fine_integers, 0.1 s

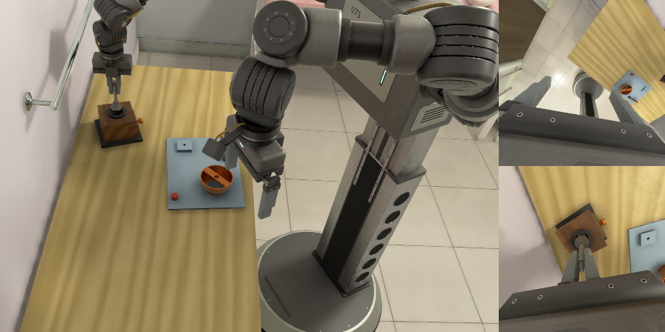R 572 -547 177, 1 0 -100, -91 43 0, 11. L 581 251 554, 0 0 -100, 0 -100 0, 110. Base. Camera 921 728 1194, -41 -57 -71, -87 48 11
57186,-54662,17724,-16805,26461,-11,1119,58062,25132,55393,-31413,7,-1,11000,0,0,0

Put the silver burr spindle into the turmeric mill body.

57212,-54672,17545,-16800,26474,-9,3,58108,25191,55359,-31416,7,2,11000,10,0,3
